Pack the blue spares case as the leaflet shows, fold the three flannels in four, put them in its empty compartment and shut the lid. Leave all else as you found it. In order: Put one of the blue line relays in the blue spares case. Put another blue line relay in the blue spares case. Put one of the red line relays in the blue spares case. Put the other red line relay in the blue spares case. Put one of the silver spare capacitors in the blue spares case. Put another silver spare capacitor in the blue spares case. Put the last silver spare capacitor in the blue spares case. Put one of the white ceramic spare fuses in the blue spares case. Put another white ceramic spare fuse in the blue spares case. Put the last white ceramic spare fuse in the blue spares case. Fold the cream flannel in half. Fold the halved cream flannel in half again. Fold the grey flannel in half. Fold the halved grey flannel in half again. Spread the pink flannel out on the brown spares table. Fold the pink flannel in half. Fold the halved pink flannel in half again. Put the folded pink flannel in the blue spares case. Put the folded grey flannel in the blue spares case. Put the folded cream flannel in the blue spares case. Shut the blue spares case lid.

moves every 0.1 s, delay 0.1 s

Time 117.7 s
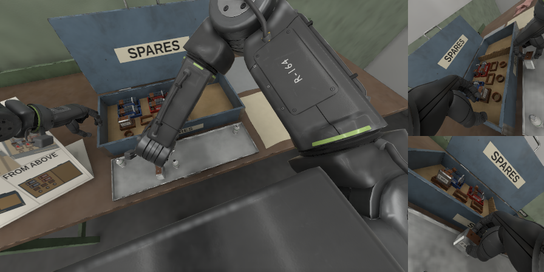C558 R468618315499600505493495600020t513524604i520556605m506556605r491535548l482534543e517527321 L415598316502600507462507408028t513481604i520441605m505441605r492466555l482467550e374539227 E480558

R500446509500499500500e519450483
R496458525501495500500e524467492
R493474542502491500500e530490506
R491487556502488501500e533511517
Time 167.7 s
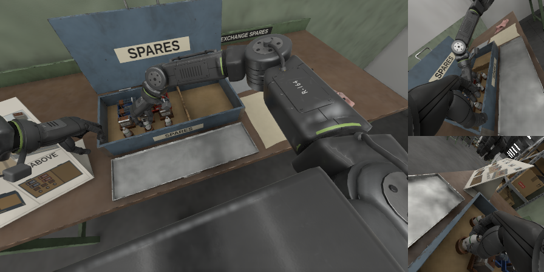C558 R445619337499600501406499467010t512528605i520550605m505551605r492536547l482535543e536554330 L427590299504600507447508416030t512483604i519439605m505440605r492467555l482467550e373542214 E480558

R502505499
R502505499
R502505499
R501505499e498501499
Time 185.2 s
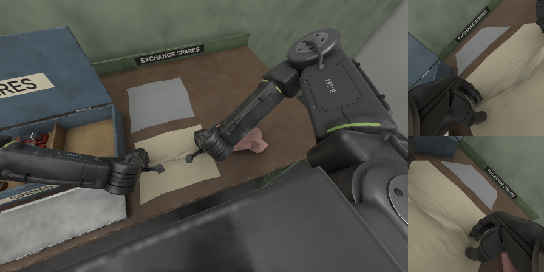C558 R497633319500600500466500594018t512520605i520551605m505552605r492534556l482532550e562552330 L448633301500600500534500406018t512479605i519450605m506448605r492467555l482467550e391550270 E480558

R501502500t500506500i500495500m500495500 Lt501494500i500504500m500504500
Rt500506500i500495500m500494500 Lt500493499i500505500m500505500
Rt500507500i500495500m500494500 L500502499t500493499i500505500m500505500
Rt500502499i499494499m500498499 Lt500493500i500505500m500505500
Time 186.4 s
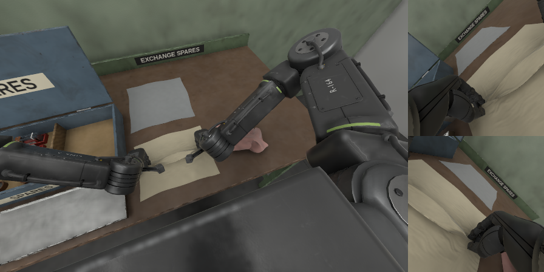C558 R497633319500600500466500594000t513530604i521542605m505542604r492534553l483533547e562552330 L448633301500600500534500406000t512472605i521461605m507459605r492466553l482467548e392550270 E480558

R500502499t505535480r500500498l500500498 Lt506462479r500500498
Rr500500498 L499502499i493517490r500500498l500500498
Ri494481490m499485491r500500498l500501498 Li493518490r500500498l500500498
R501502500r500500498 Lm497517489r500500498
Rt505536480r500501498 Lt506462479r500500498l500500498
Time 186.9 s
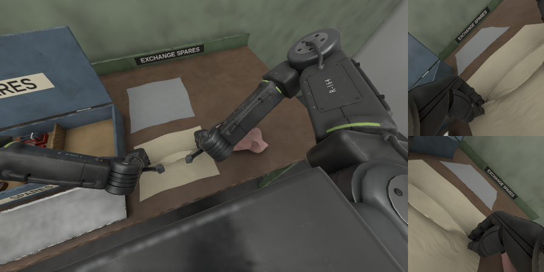C558 R497633319500600500466500594000t513530604i520542606m505541604r492534549l482534544e562552330 L448633301500600500534500406000t512472605i520460605m506459605r492467550l482467545e391550270 E480558

Rl500501499
L499503499r499499498l500499499
Rm498485490r499501499 Ll500499499
Rl500501499 L499502499
Lr500499499l500499499
Rr500501499
Lr500499499
Lr500499500
hold
Lr500499500
L499503499
hold
L499502499
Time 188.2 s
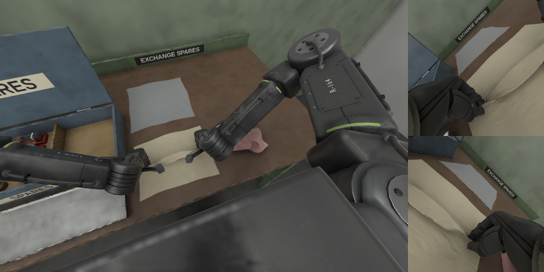C558 R497633319500600500466500594000t513530604i520542606m506541604r492536547l482535542e562552330 L448633301500600500534500406000t512471605i520460605m506459605r492464547l482465543e391550270 E480558

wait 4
R500499499 L499499499499500500500
R500494499499500499500 L499494499498500499500
R500487499497500499500 L499487499497500499500
R501480499496500498500 L500480499497500499500
R501475498495500498500 L500475499496500499500
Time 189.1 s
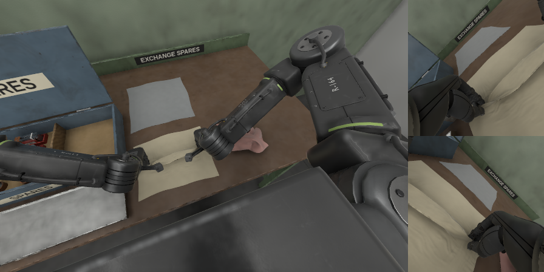C558 R497630319501600497466503594000t513530604i520542606m506542604r492536547l482535542e563549329 L448630301501600497534497406000t512471605i520460605m506458605r492464547l482465543e391547268 E480558

R501472498495500498500e506476497 L500472499495500498500e497476492
R501471498495500498500e506474497 L500471498494500498500e497472491
R501470497495501498500 L500470497494500498500
R501470496494500498500 L501470496493500498500
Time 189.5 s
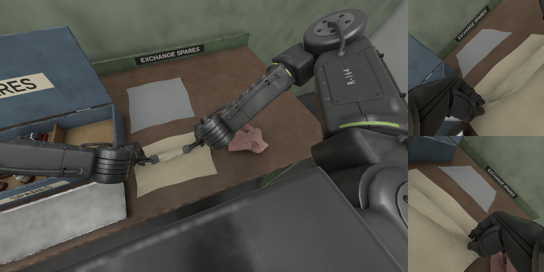C558 R497622318503600492466508594000t513530604i520543606m506542604r492536547l482535542e565543329 L448622300503600492534492406000t512471605i520460605m506458605r492464547l482465543e389542267 E480558

R502470495492500497500 L502470495492500497500
R502471494491500497500 L502470494492500497500
R502471493491500497500 L502471493492500497500
R502471492492500497500e508477493 L503471493492500497500
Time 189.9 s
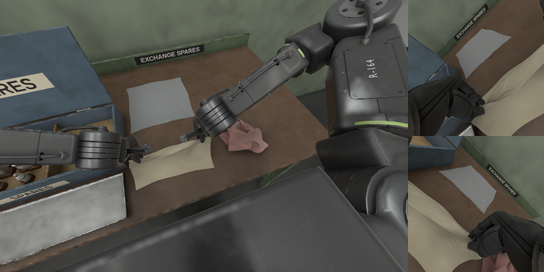C558 R498611316506598483467518593000t513530604i520543606m506542604r492536547l482535542e569534326 L448611298506598483533482408000t512471605i520460605m506458605r492464547l482465543e388532262 E480558

R502471492492500497500e504472491 L503472493492500497500
R502474493493500497500e501469490 L502474494492500497500
R502478495493500497500e502475491 L502478494493500498500
R502482496495500498500 L502482495495500498500
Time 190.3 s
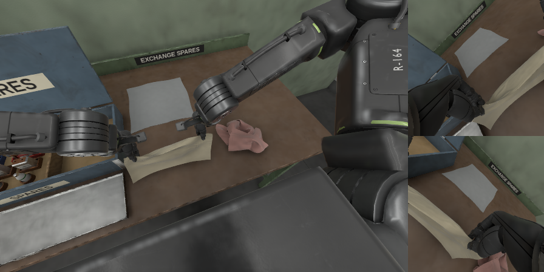C558 R498603314509597475467526591000t513530604i520543606m506542604r492536547l482535542e570527324 L449603296509596475533474409000t512472605i520460605m506458605r492464547l482465543e387528259 E480558

R501487497496500499500 L501487496496500499500
R501492498 L501492498
R501496498
hold
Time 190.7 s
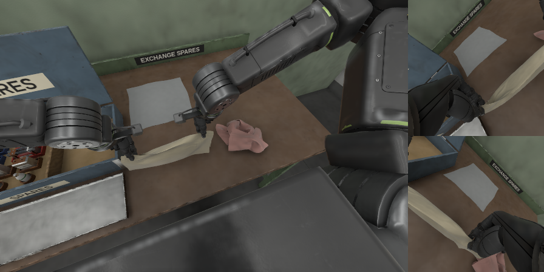C558 R499599313510595471468530590000t513530604i520543606m506542604r492536547l482535542e571523322 L449599296510595471532469411000t512472605i520460605m506458605r492464547l482465543e387525257 E480558

hold
R500500499500500499500
hold
hold
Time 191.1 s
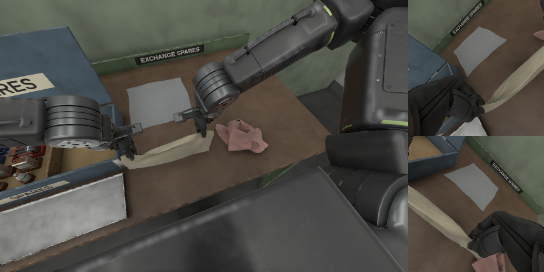C558 R499599313511595471468531590000t513530604i520543606m506542604r492536547l482535542e571523322 L449599296510595471532469411000t512472605i520460605m506458605r492464547l482465543e387525257 E480558

hold
hold
hold
hold
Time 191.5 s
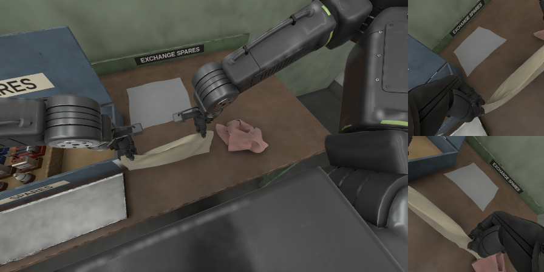C558 R499599313511595471468531590000t513530604i520543606m506542604r492536547l482535542e571523322 L449599296510595471532469411000t512472605i520460605m506458605r492464547l482465543e387525257 E480558

hold
hold
hold
hold
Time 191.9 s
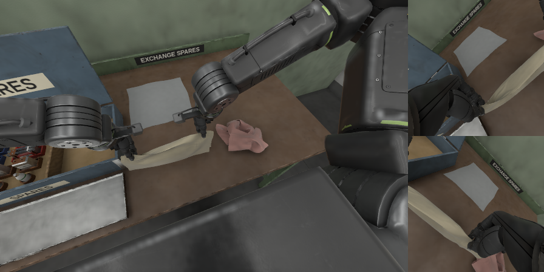C558 R499599313511595471468531590000t513530604i520543606m506542604r492536547l482535542e571523322 L449599296510595471532469411000t512472605i520460605m506458605r492464547l482465543e387525257 E480558

hold
hold
hold
L500500499
R500502501 L499502500
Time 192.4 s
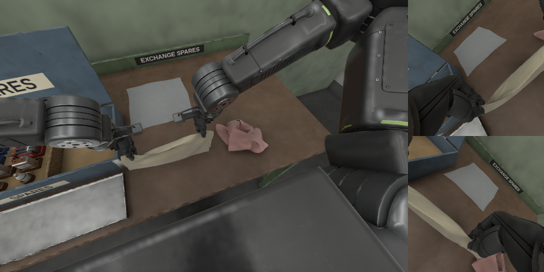C558 R499599313511595471468531590000t513530604i520543606m506542604r492536547l482535542e571523322 L449599296510595471532469411000t512472605i520460605m506458605r492464547l482465543e387525257 E480558

R499504503 L499505503
R498508506499500500500 L498508506499500500500
R497512509 L497511509e502505506
R496515512 L496514511e502506507
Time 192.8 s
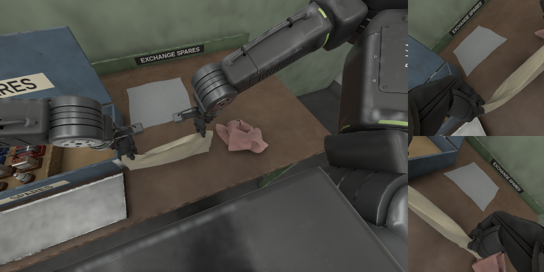C558 R498601315511595471468531589000t513530604i520543606m506542604r492536547l482535542e570523323 L449601297510595470533469411000t512472605i520460605m506458605r492464547l482465543e387526258 E480558

R496516513 L495516513e501508507
R495516514499500500500 L495517514499500499500e502509508
R495516514 L494517514
R494516515499500500500 L494516515499500499500
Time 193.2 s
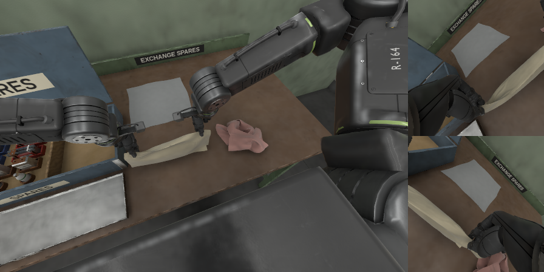C558 R497606319511595469468532589000t513530604i520543606m506542604r492536547l482535542e569527324 L447606301511595469532467411000t512472605i520460605m506458605r492464547l482465543e388528260 E480558

R495516516498500499500 L494516515498500499500
R495516516 L494515516
R495515516498500499500 L494515516498500500500
R494515516 L494515516499500500500
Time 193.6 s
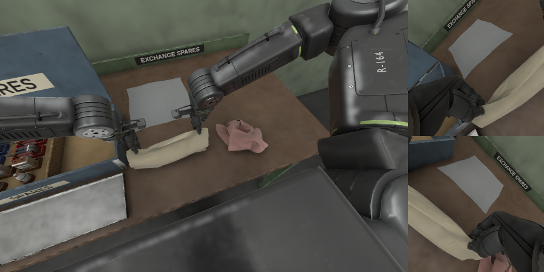C558 R495611324512594467468535588000t513530604i520543606m506542604r492536547l482535542e567530326 L445611307512594467532465412000t512472605i520460605m506458605r492464547l482465543e388531262 E480558

R494515516499500500500 L494515516499500500500
R494515516499500500500e490508504 L494515516499500499500
R494515516498500500500 L494516516499500499500
R495515516 L494516516498500499500
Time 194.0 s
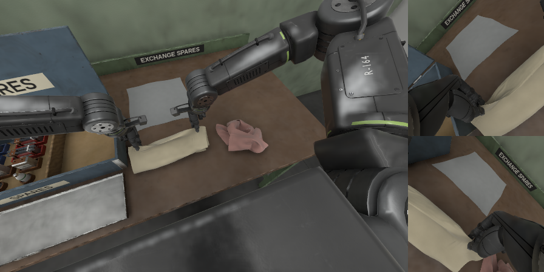C558 R493617331513593465469537587000t513530604i520543606m506542604r492536547l482535542e563534328 L443617313513593465532463413000t512472605i520460605m506458605r492464547l482465543e390535265 E480558

R495515516498500500500 L494516516
R495515516 L494515516
R494515516499500499500 L494515516499500500500
R494515516499500499500 L494515516499500500500
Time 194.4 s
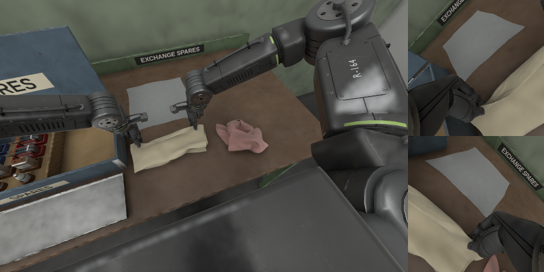C558 R491622336513592463469539587000t513530604i520543606m506542604r492536547l482535542e560537329 L441622318513592463531461413000t512472605i520460605m506458605r492464547l482465543e391539268 E480558

R494515516 L494515515498500499500e507510510
R494515516499500500500 L494515516e508508510
R495515516498500500500 L494515515499500499500e508510510
R495514515 L494513514499500500500
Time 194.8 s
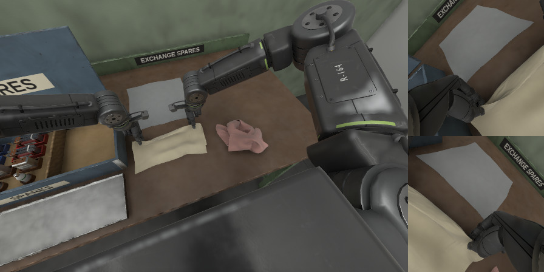C558 R489627341514591462469540586000t513530604i520543606m506542604r492536547l482535542e557540330 L439627323514591461531459414000t512472605i520460605m506458605r492464547l482465543e393542271 E480558

R496512512 L496511512
R496509509500500500500 L496509509499500500500
R498506506 L497506507
R499503504 L499504503
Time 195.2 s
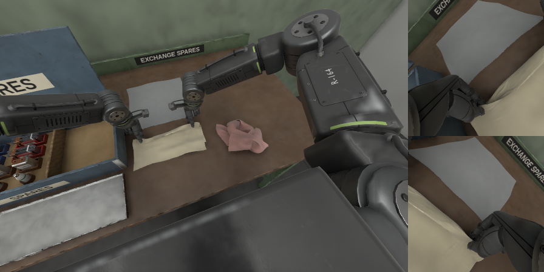C558 R487631345514591460469542585000t513530604i520543606m506542604r492536547l482535542e555544330 L438631327514591460531458415000t512472605i520460605m506458605r492464547l482465543e395545273 E480558

R500501502500500500500
L500500500
hold
hold
hold
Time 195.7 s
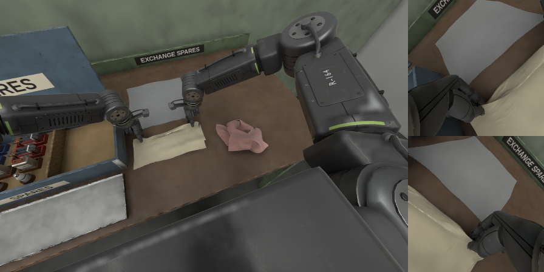C558 R487632346514591460469542585000t513530604i520543606m506542604r492536547l482535542e554545330 L437632328514591460531458415000t512472605i520460605m506458605r492464547l482465543e396546274 E480558

R500499499t504532483i495484492m498488492r500500501l500500501 L500499499t505466483i494514493m498514491
R500498500t502514494i498499498m499502498r500499503l501498502 L500498500t503484493i499498500m499499497r500502502l500500501
R500497500501500500500t500491500i501516500m500518501r500498507l501499504 L500497500501500500500t501507499i502480502m500482500r500501504l500501504
R500496501t500482500i501521500m500523501r500499505l500499504 L499496501t501516500i501473501m500480500r500501505l501502506
R500495501502500500500t500477501i500522499m500522501l500499503 L499495501502500501500t500521501i500479499m500477500r500501504
R499494502502500501500t500486500i499512499m500511500r500500502l500500501 L499495502502500501500t500513501i498489498m500488500r500500502l500501503
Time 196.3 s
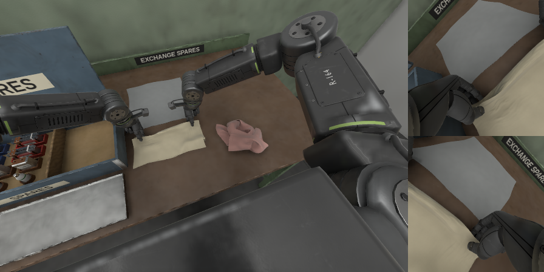C558 R487631346514591461469542586017t513526604i521555606m505556605r492534552l482534546e554545330 L437631328514591461531458415017t513475604i522445607m505445605r492465551l482466546e395545273 E480558

R499494502502500501500t500495500i499504500m500503500l500500501 L500495501502500501500i498494499m500495500r500500502
R499494501502500501500r500500502l500500501 L500494501503500501500i499499500r500500502l500500501
R500494501503500501500 L500494501m500501500
R500494501503500501500r500500501l500500501 L500494501503500501500r500500502
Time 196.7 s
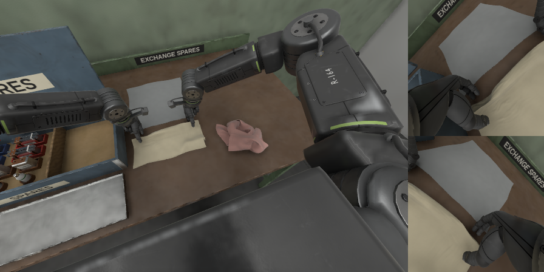C558 R487630347514592463469540586042t513512604i520566605m505566605r492534554l482533548e554544330 L437630329513592463531460414042t513488605i520433605m505433605r492466554l482467549e395544273 E480558

R500494501503500501500r500499501l500500501 L500494501503500501500t500499500
R499494501l500500501 L499494501r500500501
R499495501502500501500 L499494502502500501500
R500495501502500501500l501499501e497496500 L499495501502500501500
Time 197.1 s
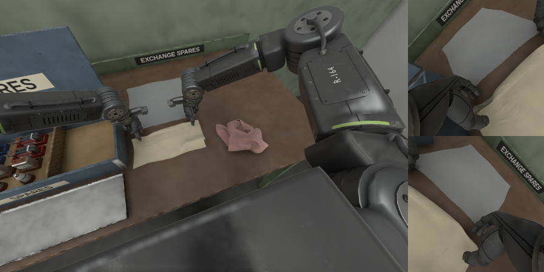C558 R486628348513593466468536588041t513512604i520566606m505566605r492534556l482533549e555542330 L437628330512593466532464412041t513487605i520434605m505434605r492466556l482467550e395543273 E480558

R500496501 L500496501
hold
R500498499501500500500 L500498499501500500500
hold
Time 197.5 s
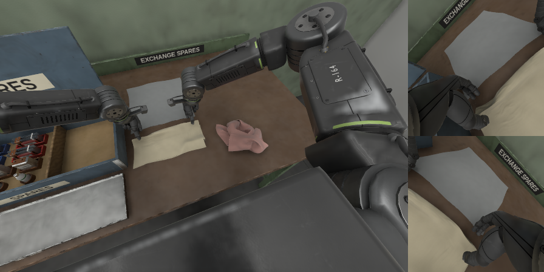C558 R486627349512594467468535588041t513512604i520566606m505566605r492533556l482532550e555541330 L436627331512594467532465412041t513487605i520434605m505434605r492466556l482467550e395543273 E480558

hold
hold
R500498496501497501500t500497500i500503500m500503500 L502497499501503500500t500503500i500497500m500497500
R501496491502494501500t500496500i500505500m500505500 L503495498502506500500t500505500i500495500m500495500
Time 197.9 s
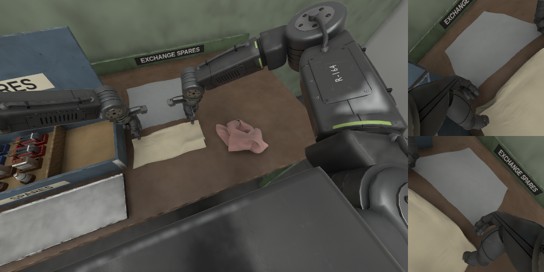C558 R486627349512594468468534588041t513512604i520566606m505566605r492533556l482532550e555541330 L436627331512594468532466412041t513487605i520434605m505434605r492466556l482467550e395543272 E480558

R501492485503489502500 L504492498504511501500
R501490480504485503500 L505489497506514501500
R500488476505482504500 L507486496508518501500
R501487473506479504500 L508484496509520501500e494490491
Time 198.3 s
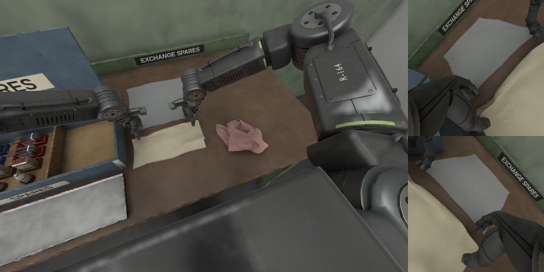C558 R486625345513595472459531586049t513509604i520571606m505571605r492533556l482532550e557540330 L437625330508595470523469408050t513492605i520429605m505429605r492466556l482467550e394542271 E480558

R501486471506478504500 L510485497509522501500
R501487470506477504500e513491496 L511487498508522501500
R498488472505478505500e510493497 L511490499507522500500
R496491474505477505500e507493497 L510493500506523499500
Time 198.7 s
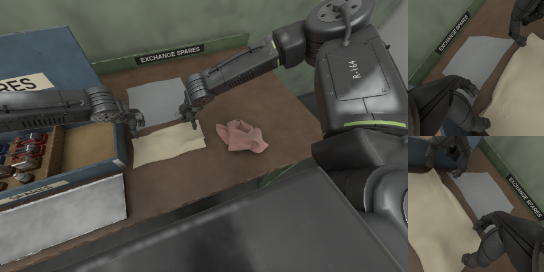C558 R486620336514598483435522573050t513508604i520571606m505571605r492533556l482532550e563536328 L440619330500598480498480402050t513492605i520429605m505429605r492466556l482467550e391538268 E480558

R493493479504477505500e503496498 L509496501505523498500
R491496482502477504500e501498499 L509498501504523498500
R489498486501477504500e497498500 L509499502504523497500
R488500488501477504500e496500501 L510501502504524497500
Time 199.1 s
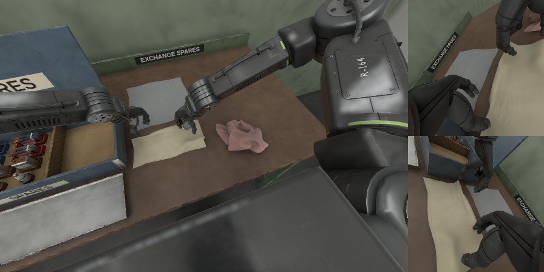C558 R484618330513599491419516557050t513508604i520571606m505571605r492533556l482532550e564535328 L443618331497599485475485404050t513492605i520429605m505429605r492466556l482467550e390538267 E480558

R487501489501476505500 L511501502504524497500
R486502489501477505500e494504502 L511501503504523498500
R486502489501477505500e496508503 L512501502503523498500
R486502489501477505500e494509503 L512502503503523497500
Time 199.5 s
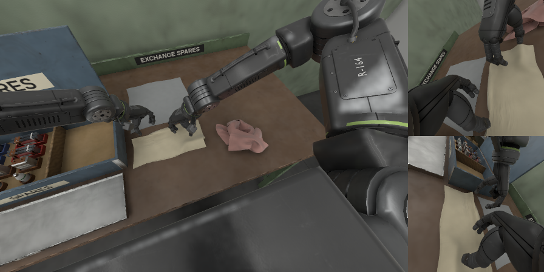C558 R480618326510599495406511534050t513508604i520571606m505571605r492533556l482532550e563535328 L446618332497599490450490414050t513492605i520429605m505429605r492466556l482467550e390539267 E480558

R486502489501476504500e493509503 L512502502503524497500
R486502488501476504500e493510503 L511502502504524497500
R487501489500476504500 L510501502504524497500
R488501490500477505500 L509502502504524497500
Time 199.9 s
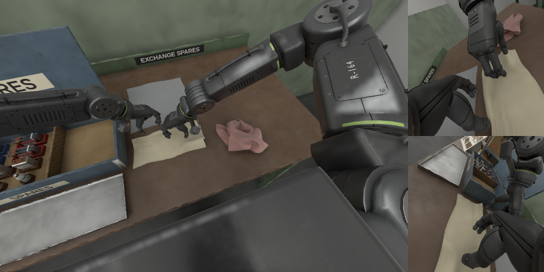C558 R475619323506600498400506504050t513508604i520571606m505571605r492533556l482532550e560539329 L450619333498600495427495432050t513492605i520429605m505429605r492466556l482467550e391545268 E480558

R489503491501477505500 L509503502504524498500
R488506491501478505500 L510506502503523498500
R485515490501481503500 L514515503502519499500
R483524490500485502500 L517524504501515499500
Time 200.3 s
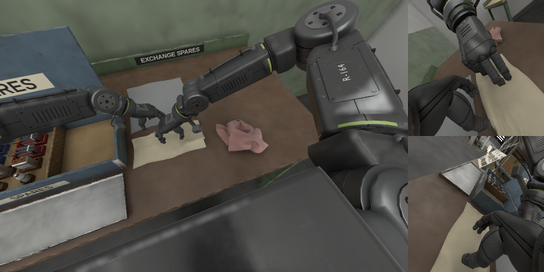C558 R471620320502600500402501482050t513508604i520571606m505571605r492533556l482532550e558541330 L453621334499600499413499451050t513492605i520429605m505429605r492466556l482467550e391551269 E480558

R485528491500490501500e478524503 L516527505501510500500e516522514
R489525494500493500500 L513524504501507500500e515518513
R494516496 L508515502
hold
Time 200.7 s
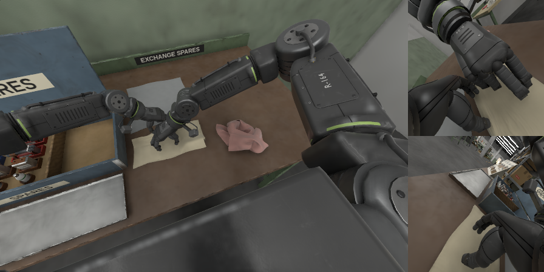C558 R466628318500600500405500468050t513508604i520571606m505571605r492533556l482532550e552548331 L458628336500600499407500464050t513492605i520429605m505429605r492466556l482467550e396558273 E480558

hold
hold
hold
hold
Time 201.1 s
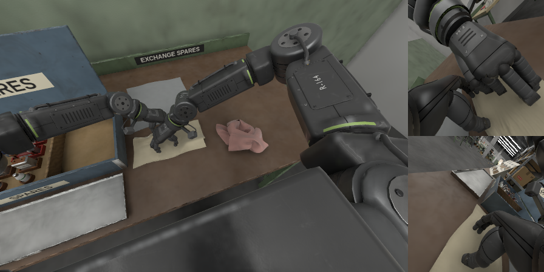C558 R465630317500600500406500466050t513508604i520571606m505571605r492533556l482532550e551550331 L459630336500600500406500466050t513492605i520429605m505429605r492466556l482467550e397559274 E480558

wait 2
R500500499 L500500499
R500501499 L500502499
R500502499 L500503499
R500503499 L501503499
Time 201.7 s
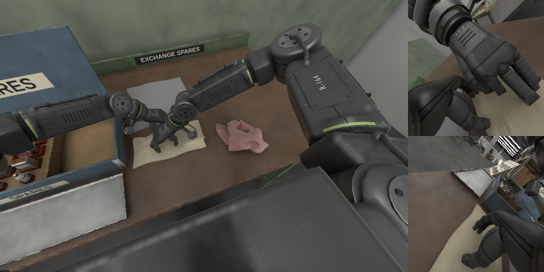C558 R465630317500600500406500466050t513508604i520571606m505571605r492533556l482532550e550550331 L459630336500600500406500466050t513492605i520429605m505429605r492466556l482467550e397559274 E480558

R500503498 L501503499
R501503498 L501503498
R501502498 L500503498
R501503499 L500503499
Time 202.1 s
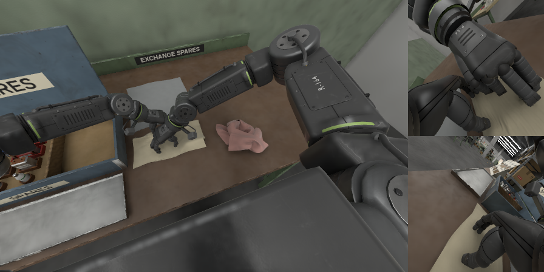C558 R465631317500600500406500466050t513508604i520571606m505571605r492533556l482532550e550550331 L459632336500600500406500466050t513492605i520429605m505429605r492466556l482467550e397560274 E480558

L500503499
R500503499 L501503499
R500503499 L501503499
R500503499 L500503499
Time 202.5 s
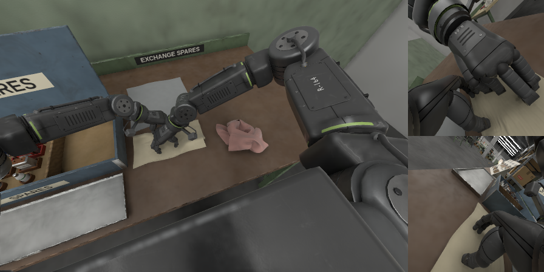C558 R465632317500600500406500466050t513508604i520571606m505571605r492533556l482532550e550551331 L459633336500600500406500466050t512492605i520429605m505429605r492466556l482467550e397561274 E480558

L500503499m500500501
hold
hold
L500502499
